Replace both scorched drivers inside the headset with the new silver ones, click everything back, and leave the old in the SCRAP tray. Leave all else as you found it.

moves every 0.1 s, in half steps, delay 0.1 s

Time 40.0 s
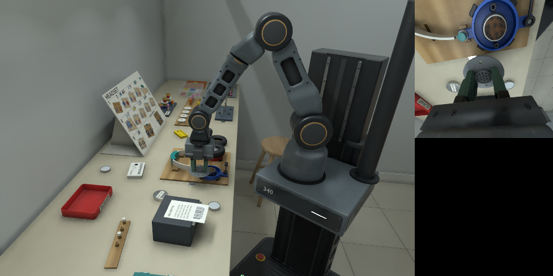C526 R496639468500600500599500488031e546521463

R460550439
R476560461
R489552483
R497536494
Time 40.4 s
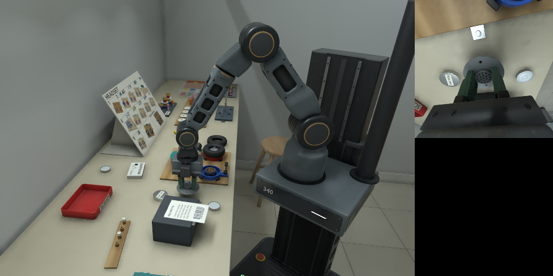C526 R488648455500600500599500488031e535528457

R500522500
R500514500
R500508500
hold
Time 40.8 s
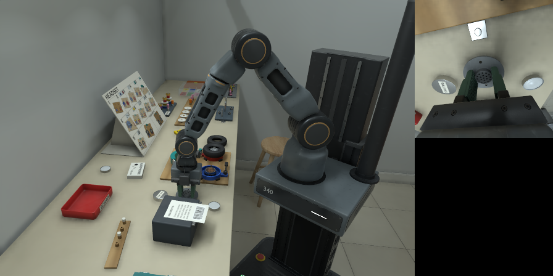C526 R488654454500600500599500488031e531532456

hold
R500500500
R500500500500500500511
hold
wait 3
